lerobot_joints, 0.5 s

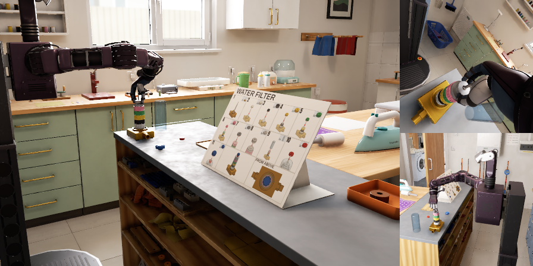R joints 96 45 -100 95 128 -67 -69, 454 -95 167, 0 0 -100, -34 94 0, 31, tips 13 17 104, 20 60 105, 5 62 105, -9 33 56, -18 33 50. Torso joints 724. Base. Camera -122 -1652 419, 48 84 -24, 87 -50 -1
{"j1.pos": 95.8, "j2.pos": 44.7, "j3.pos": -100.3, "j4.pos": 95.2, "j5.pos": 127.8, "j6.pos": -67.4, "j7.pos": -69.1, "grip.pos": 39, "thumb_x.pos": 12.6, "thumb_y.pos": 16.9, "thumb_z.pos": 104.3, "index_x.pos": 20.2, "index_y.pos": 60.2, "index_z.pos": 105.5, "middle_x.pos": 4.9, "middle_y.pos": 61.6, "middle_z.pos": 105.1, "ring_x.pos": -8.5, "ring_y.pos": 33.4, "ring_z.pos": 55.7, "little_x.pos": -18.1, "little_y.pos": 32.6, "little_z.pos": 49.8, "t1.pos": 723.6, "forward.pos": 0.0, "left.pos": 0.0, "turn_left.pos": 0.0}

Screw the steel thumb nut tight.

{"j1.pos": 97.5, "j2.pos": 46.7, "j3.pos": -102.1, "j4.pos": 98.4, "j5.pos": 126.3, "j6.pos": -62.6, "j7.pos": -63.1, "grip.pos": 12, "thumb_x.pos": 13.5, "thumb_y.pos": 27.1, "thumb_z.pos": 102.3, "index_x.pos": 19.3, "index_y.pos": 51.9, "index_z.pos": 103.8, "middle_x.pos": 4.9, "middle_y.pos": 54.1, "middle_z.pos": 103.1, "ring_x.pos": -8.6, "ring_y.pos": 33.4, "ring_z.pos": 52.7, "little_x.pos": -17.1, "little_y.pos": 32.6, "little_z.pos": 47.8, "t1.pos": 722.6, "forward.pos": 0.0, "left.pos": -0.1, "turn_left.pos": 0.0}
